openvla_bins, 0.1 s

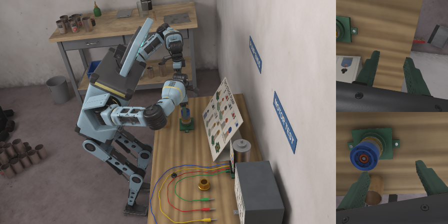R 89 -13 1794, 11 78 62, 15 60 -78, 76. L 74 -224 1956, 12 78 61, 12 -62 77, 40. Base. Camera 1256, -12 -78 -61

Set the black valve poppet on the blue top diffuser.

124 139 113 128 128 128 175 128 128 128 128 128 128 94 128 128 128
